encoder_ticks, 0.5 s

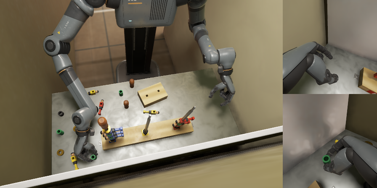R joints 26 51 -52 79 11 -36 130, 684 -316 31, 45 46 -77, 59 -80 -13, 9, tips 16 27 124, 25 61 126, 6 44 75, -13 40 67. L joints -18 22 1 132 10 -71 73, 481 337 151, 38 -43 -82, -63 -77 11, 32, tips 17 -13 123, 27 -80 125, 6 -44 75, -13 -40 66. Torso joints 615. Camera 770 -117 949, -40 8 -91, 10 99 4
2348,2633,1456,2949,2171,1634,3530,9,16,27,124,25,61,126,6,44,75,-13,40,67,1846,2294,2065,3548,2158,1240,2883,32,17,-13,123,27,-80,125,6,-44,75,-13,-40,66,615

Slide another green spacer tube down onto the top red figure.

2349,2645,1459,2969,2183,1622,3524,0,19,44,119,24,43,119,6,44,70,-13,40,62,1846,2294,2065,3548,2158,1240,2883,32,17,-13,123,26,-80,125,6,-44,75,-13,-40,66,615
